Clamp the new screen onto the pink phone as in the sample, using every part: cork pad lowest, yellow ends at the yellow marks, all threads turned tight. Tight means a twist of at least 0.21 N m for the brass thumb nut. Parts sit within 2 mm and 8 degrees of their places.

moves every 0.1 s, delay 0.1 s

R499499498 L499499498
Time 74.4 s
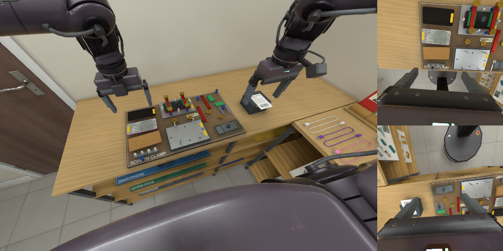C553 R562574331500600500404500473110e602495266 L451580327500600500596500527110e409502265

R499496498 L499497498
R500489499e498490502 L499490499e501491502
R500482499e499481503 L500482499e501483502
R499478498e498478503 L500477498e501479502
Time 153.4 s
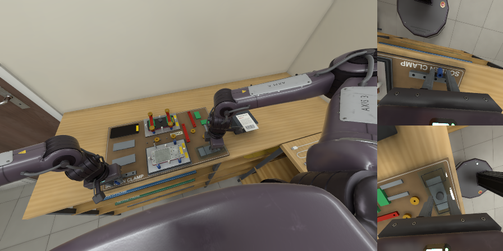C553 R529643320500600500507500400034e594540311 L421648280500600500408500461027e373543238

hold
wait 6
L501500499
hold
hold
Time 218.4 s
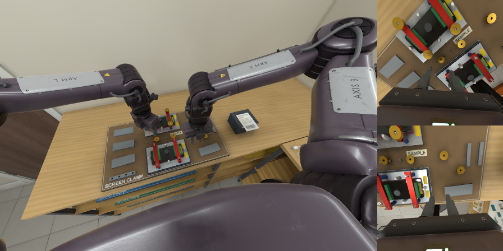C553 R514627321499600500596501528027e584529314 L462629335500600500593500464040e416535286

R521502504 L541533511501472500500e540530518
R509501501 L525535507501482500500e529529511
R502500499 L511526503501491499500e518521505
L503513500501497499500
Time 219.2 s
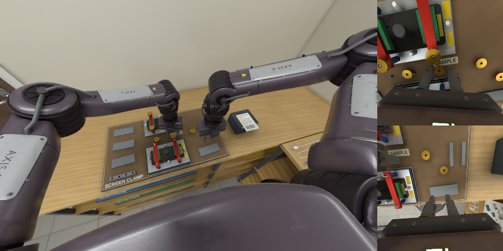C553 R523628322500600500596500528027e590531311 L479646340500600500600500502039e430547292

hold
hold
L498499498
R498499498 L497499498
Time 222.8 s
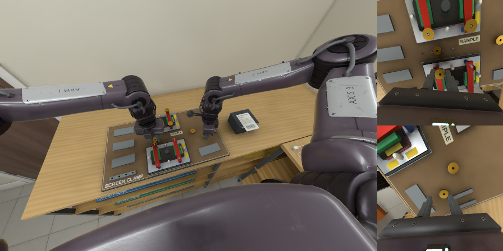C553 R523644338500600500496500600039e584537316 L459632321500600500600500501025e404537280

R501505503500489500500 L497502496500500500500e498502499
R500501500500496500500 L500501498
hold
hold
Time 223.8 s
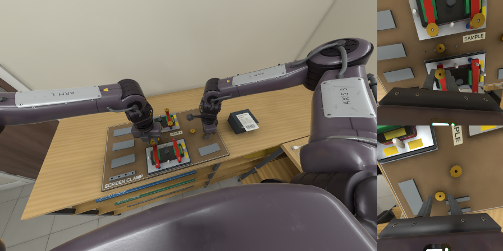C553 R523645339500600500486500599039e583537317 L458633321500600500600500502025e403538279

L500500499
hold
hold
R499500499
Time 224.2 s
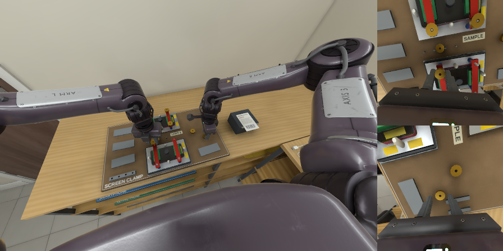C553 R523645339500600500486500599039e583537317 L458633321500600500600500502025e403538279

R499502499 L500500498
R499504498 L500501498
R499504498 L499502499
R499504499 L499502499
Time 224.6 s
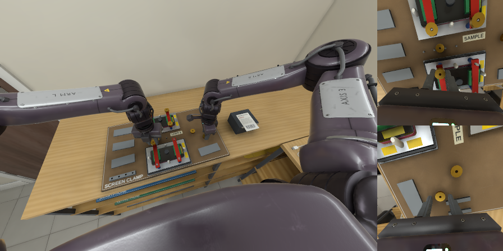C553 R523647339500600500486500599039e582538317 L458634321500600500600500501025e403538279

R500504499 L500503499
R500504499 L500503499
R500504499 L500502499
R500504499 L499502499
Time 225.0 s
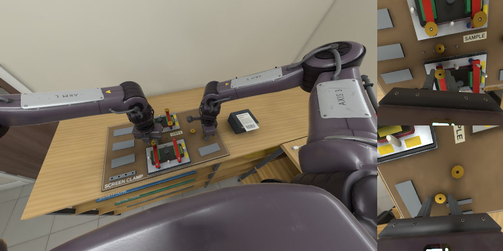C553 R523649339500600500486500599039e582539317 L458635321500600500600500501025e403539280

R500504499 L499503498
hold
hold
R499499499500500501461
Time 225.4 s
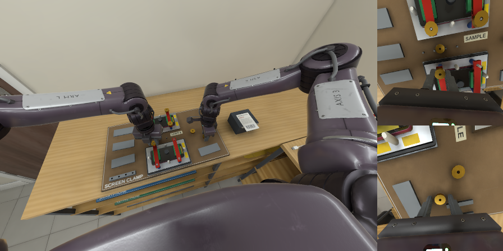C553 R523650339500600500486500599039e581540318 L458636321500600500600500501025e403539280

hold
hold
hold
hold
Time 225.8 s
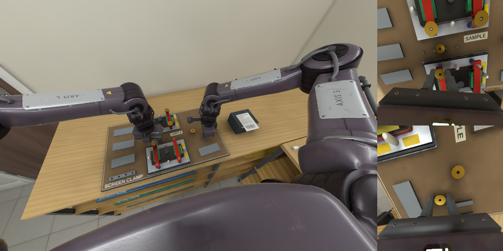C553 R523650339499600499486500599027e582540318 L458636321500600500600500501025e403539280

hold
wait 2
L500501499500518500500
L500501499500537500500e505492502
L500501499500549500500
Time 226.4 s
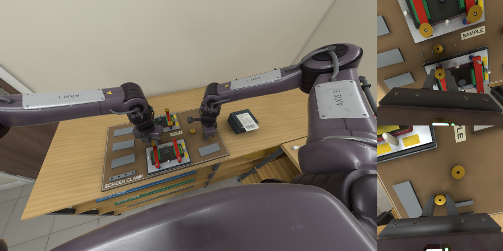C553 R523650339499600500486500599027e582540318 L458636321500600500597500474025e404538280

R500500499 L499501499500556500500e507487502
L499501499500558500500
L499501499500559500500
L499500499500559500500e509486501
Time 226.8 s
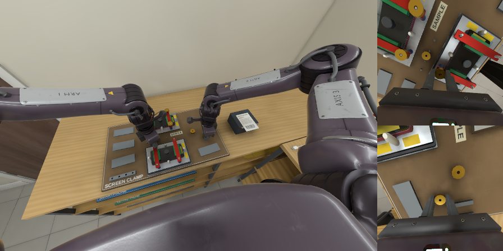C553 R523651339499600500486500599027e581540318 L458637321500600500543500410025e406532280

L500500499500559500500
L500500499500559500500e512485502
L500500499500559500500
L500500499500558500500
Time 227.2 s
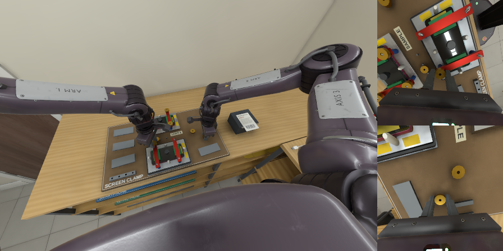C553 R523651339499600500486500599027e582540318 L458637321500600500445500416025e411525281

L500500499500558500500e506496501
L500500499500559500500e500503501
L500500499500559500500e500505502
L500500499500558500500e503501502
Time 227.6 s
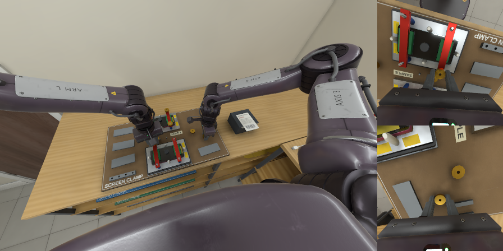C553 R523651339499600499486500599027e582540318 L458636321500600500402500480025e411524280

L500500499500558500500e503501502
L500500499500558500500e501503502
L500500499500558500500e502502502
L500500499500559500500e503502502
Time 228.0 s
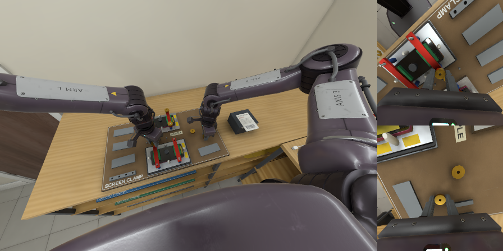C553 R523651339499600499486500599027e582540318 L458637321500600500423500563025e412524281

L500500499500559500500e503499501
L500500499500558500500e502501501
L500500499500558500500e500503501
L500500498500558500500e501501501
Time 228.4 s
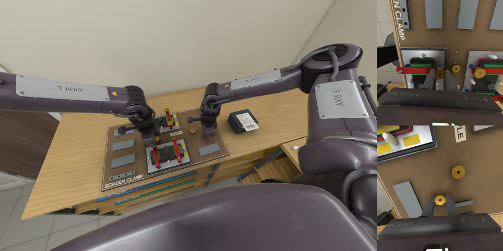C553 R523650339499600500486500599027e582540318 L458636321500600500502500600025e412523281

L500500498500558500500
L500500498500552500500
L500500498500543500510
L500500498500525500509
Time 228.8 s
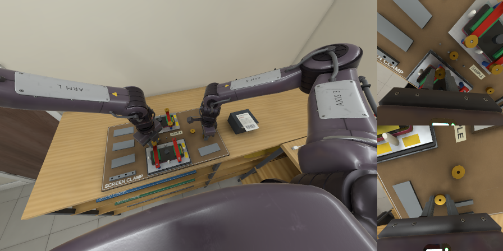C553 R523651339499600499486500599027e582540318 L458636321500600500572500570025e415519280

L500500498500508500500
hold
hold
hold
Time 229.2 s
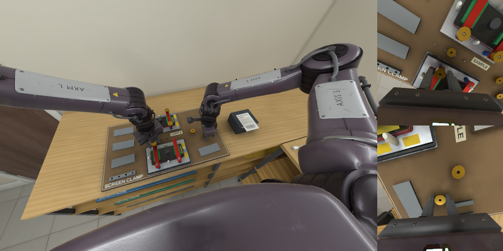C553 R523651339499600499486500599027e582540318 L458637320500600500577500564034e415519280

L499499500
hold
hold
hold
L500499499500485500500
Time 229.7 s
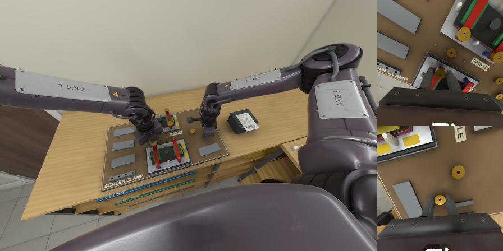C553 R523651339499600499486500599027e582540318 L458637321500600500576500564034e415519280

L500499499500468500500
L499500499500455500500
L499500498500446500500
L500499499501442500500
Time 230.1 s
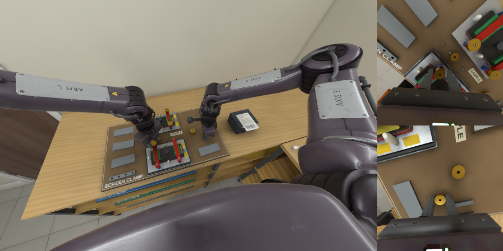C553 R523651339499600499486500599027e582540318 L458637321500600500533500595034e411524280

L500499499501442500500e492515501
L499500499500442500500
L500500499500442500500
L500500499500442500500
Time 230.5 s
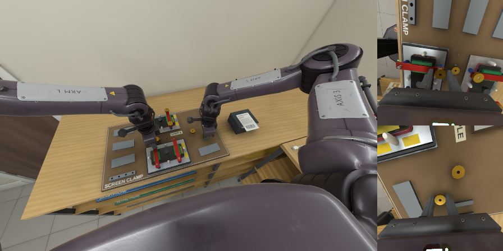C553 R523651339499600500486500599027e582540318 L458637321500600500446500584034e407531280

L500499498500442500500e496513501
L499499499500441500500
L499500499500441500500
L500500499500442500500
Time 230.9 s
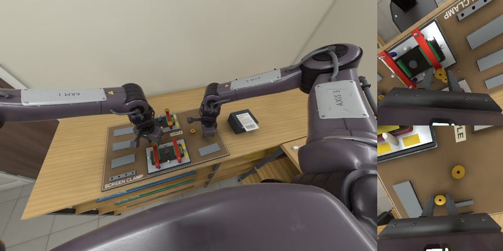C553 R523651339499600500486500599027e582540318 L458637321500600500401500510034e404538280

L500499499500442500500e500506501
L500499499500442501500e503500502
L500500498500442501500e501500501
L500500499501442500500e502500501
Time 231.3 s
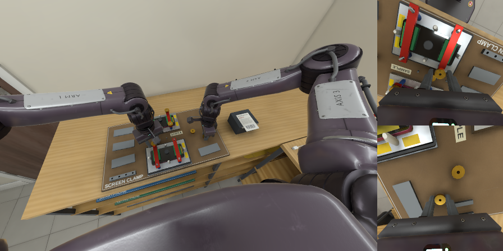C553 R523651339499600500486500599027e582540318 L458637321500600499430499429034e404539280

L499499499500442500500e502499501
L499499499500442500500e501502501
L500499499500441500500e501502501
L500500499500441500500e501501501
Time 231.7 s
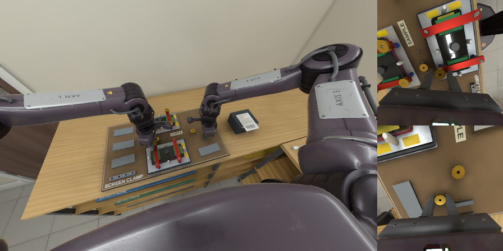C553 R523651339499600500486500599027e582540318 L458637321500600500512500401034e403539280

L500500499500442500500e501502501
L500500498500442500500e502499501
L499499498500443500500
L500499499500451500500e501502501
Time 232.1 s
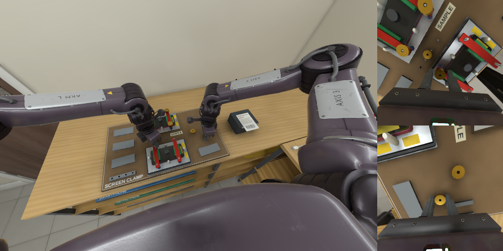C553 R523651339499600500486500599027e582540318 L458637321500600500585500447034e403540280

L499500499500462500466e502497501
L500499499500479500500
hold
hold
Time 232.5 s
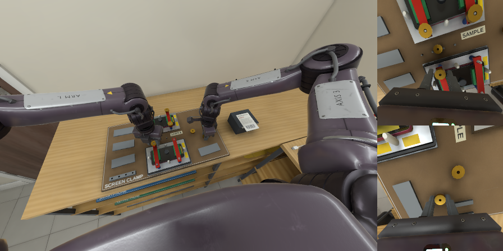C553 R523651339499600500486500599027e582540318 L458637321500600500600500492034e403539280

hold
hold
hold
hold
L500499499500517500500
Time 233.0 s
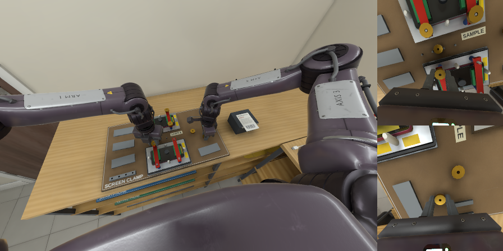C553 R523651339499600500486500599027e582540318 L458637321500600500600500491025e403539280

L500499499500535500500
L500499499501547500500e505488501
L500499499500554500500
L500499499500558500500e509485502
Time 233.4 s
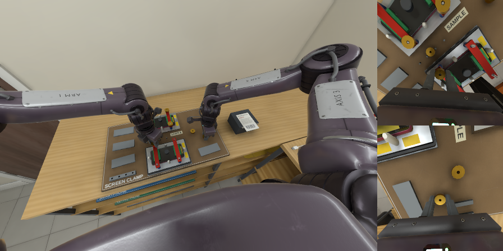C553 R523651339499600500486500599027e582540318 L458637321500600500572500431025e405535281

L499499499500559500500
L499499499500558500500
L499499499500558500500e509486501
L499499499500558500500
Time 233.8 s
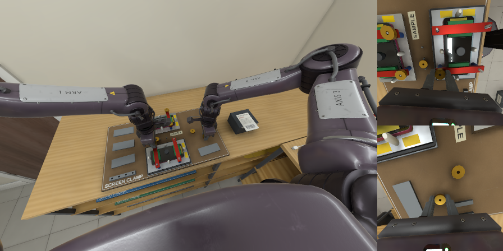C553 R523651339499600500486500599027e582540318 L458637321500600500490500400025e409528281

L499500499500558500500e512485501
L499500499500558500500e508491501
L499500499500558500500e503498501
L499500500500558500500e501501501
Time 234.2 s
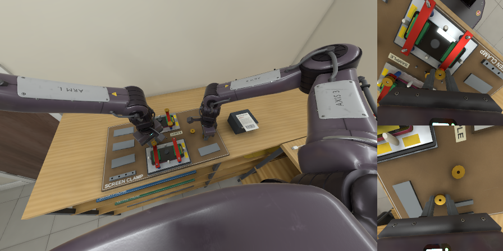C553 R523651339499600500486500599027e581540318 L458637321500600500417500445025e411524281

L499500500500559500500e501502501
L500500500500559500500e503500501
L500500500500558500500e502501501
L500500500500558500500e501503502
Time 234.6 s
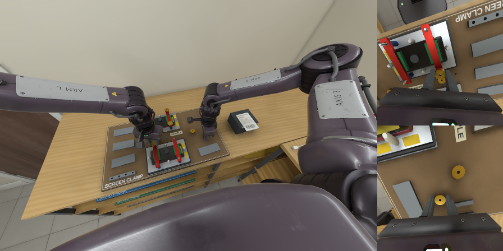C553 R523650339499600500486500599027e582540318 L458637321500600500405500531025e412523281

L500500500500559500500e502501502
L500500500500559500500e502502502
L500500500500558500500e503500501
L500500499500558500500e502501501
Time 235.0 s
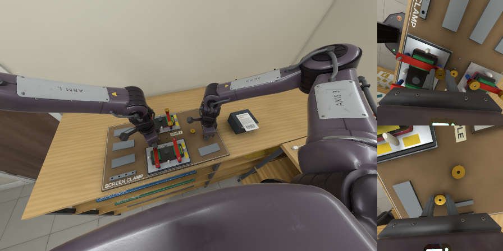C553 R523651339499600500486500599027e582540318 L458637321500600500466500594025e412523281

L500500499500558500500e499503501
L500500499500558500500e502501502
L500500499500557500500
L500500499500551500500
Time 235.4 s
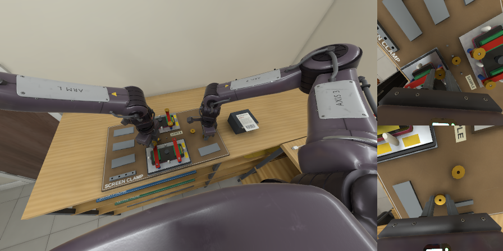C553 R523651339499600500486500599027e582540318 L458637321500600500551500586025e413522281

L500500499500541500510
L500500499500523500509
L500500499500508500500
hold
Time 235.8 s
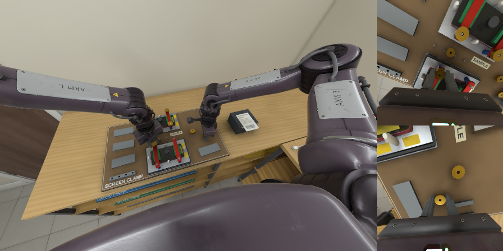C553 R523651339499600499486500599027e582540318 L458637321500600500580500560025e416519281

hold
hold
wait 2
L500499499500484500500
L500499499500467500500
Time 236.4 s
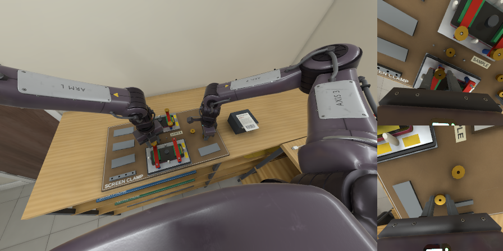C553 R523651339499600499486500599027e582540318 L458637321500600500578500562034e415520281

L499499499500455500500
L499500498500446500500
L499500498500442500500
L499499499500442500500
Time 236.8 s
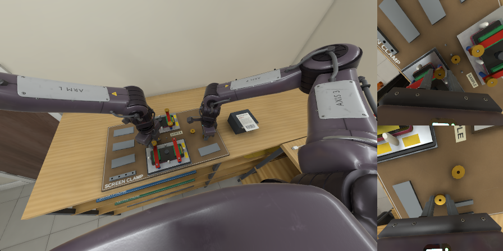C553 R523651339499600499486500599027e582540318 L458637321500600500505500600034e410526281

L500499499500442501500e494513501
L500500499500442501500
L500500499500442500500
L500499499501442500500
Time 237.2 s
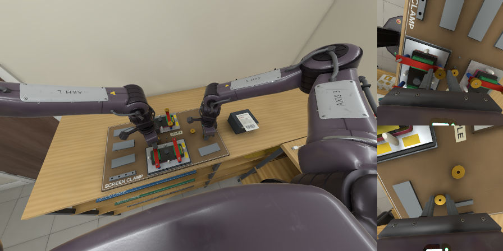C553 R523651339499600500486500599027e582540318 L458637321500600500433500574034e406533281

L499499499500442500500
L499499498500442500500e496512500
L500500499500441501500
L501500499500441500500e500506501
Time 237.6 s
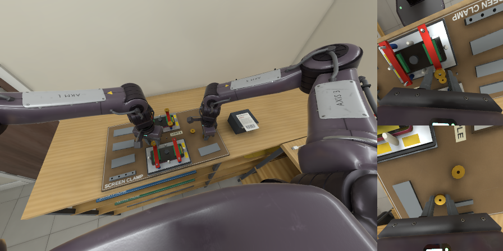C553 R523651339499600500486500599027e582540318 L458637321500600500400500494034e404539280

L500500499500442500500e499502500
L499499499500442500500e501503501
L499499499500442500500e501502501
L500500498500442500500e501502501
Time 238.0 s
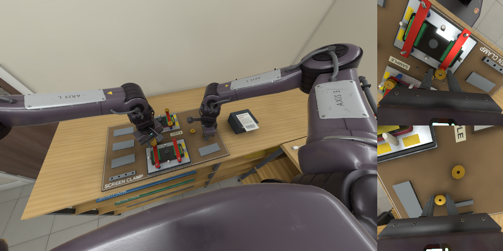C553 R523651339499600500486500599027e582540318 L458637321500600500443500418034e403540280

L500500498500442500500e502500501
L500499498500441500500e502500501
L500499499500441500500e502499501
L500499499500442500500e501502501
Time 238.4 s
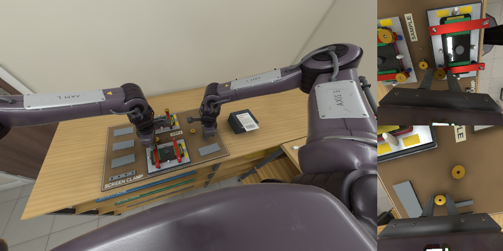C553 R523651339499600499486500599027e582540318 L458637321500600500529500404034e403539280

L500499499500442500500e501501501
L499500499500443500500
L499500499500451500500e501502501
L499500499500462500466e502497501
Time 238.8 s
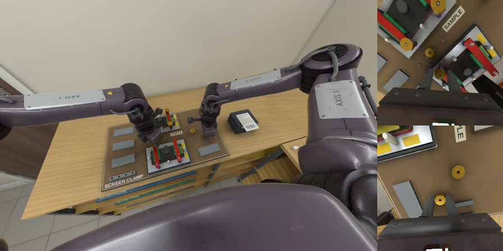C553 R523651339499600500486500599027e582540318 L458637321500600500592500460034e403540280

L500499499500479500500
hold
hold
hold
